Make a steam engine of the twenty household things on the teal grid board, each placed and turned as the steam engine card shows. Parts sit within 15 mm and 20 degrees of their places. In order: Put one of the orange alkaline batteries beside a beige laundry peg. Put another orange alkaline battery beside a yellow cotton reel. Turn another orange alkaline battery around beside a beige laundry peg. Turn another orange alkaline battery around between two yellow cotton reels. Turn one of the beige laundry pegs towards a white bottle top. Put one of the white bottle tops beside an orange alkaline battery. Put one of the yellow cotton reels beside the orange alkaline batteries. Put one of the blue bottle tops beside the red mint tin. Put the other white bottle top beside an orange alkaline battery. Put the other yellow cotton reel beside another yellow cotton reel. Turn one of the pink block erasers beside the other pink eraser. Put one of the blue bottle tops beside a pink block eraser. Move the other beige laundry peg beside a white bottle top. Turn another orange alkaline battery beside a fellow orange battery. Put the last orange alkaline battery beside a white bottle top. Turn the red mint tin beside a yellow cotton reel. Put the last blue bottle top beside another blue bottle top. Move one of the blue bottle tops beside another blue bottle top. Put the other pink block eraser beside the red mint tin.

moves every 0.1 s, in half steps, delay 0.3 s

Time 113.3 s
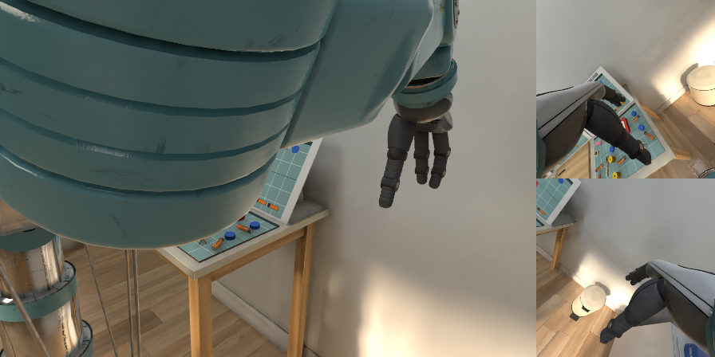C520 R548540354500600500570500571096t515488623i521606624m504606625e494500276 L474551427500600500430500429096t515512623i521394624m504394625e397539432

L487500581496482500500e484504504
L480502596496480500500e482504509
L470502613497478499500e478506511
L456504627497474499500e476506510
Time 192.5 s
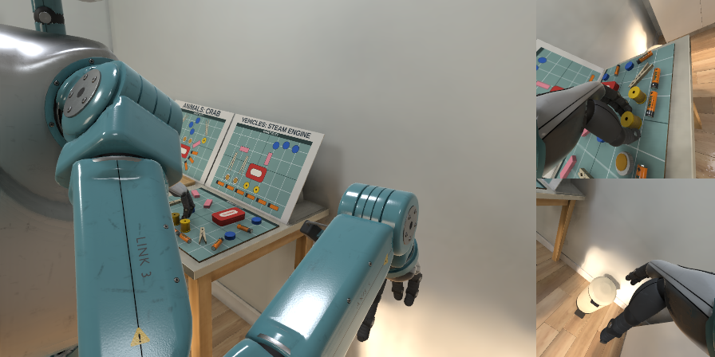C520 R548590354500600500570500571096t515488623i521606624m504606625e488561283 L437619482500600500400500498034t516478624i523429625m507429625e346544491

L511468522500502500500t500495500i500502500m500502500
L525470546t500499500i500501500m500501500
L542482574500504500500t500496500i500502500m500502500
L553494595500506500500t500502500i501500500m500499500
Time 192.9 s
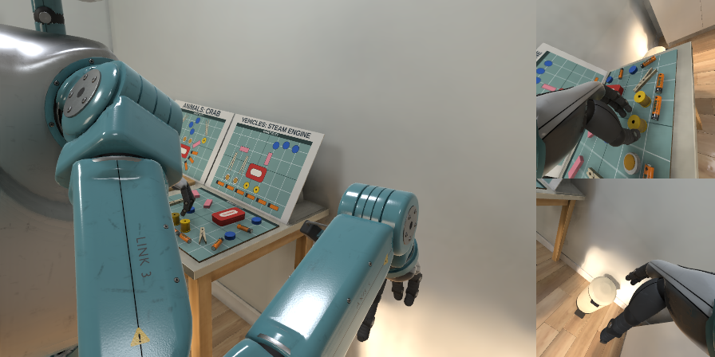C520 R548590354500600500570500571096t515488623i521606624m504606625e488561283 L437613482500600500400500498035t515478624i523428625m507428625e345541491

L559500604500506500500
L556500603500506500500t500502500i500499500m500499500
L546498583500506500500
L533498560
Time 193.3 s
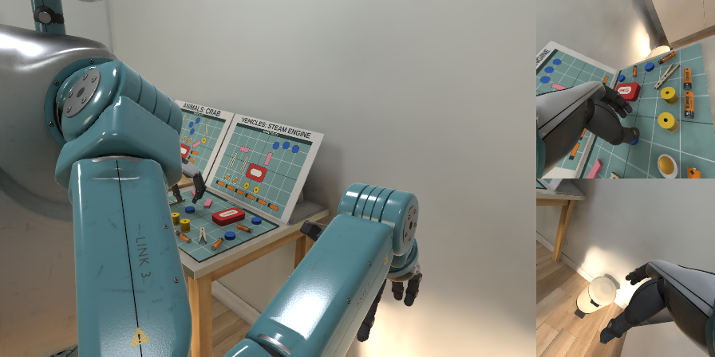C520 R548590354500600500570500571096t515488623i521606624m504606625e488561283 L445609497500600500400500501030t515475624i524430625m507430625e352541494

L517500532
L504502511502500499500
hold
hold
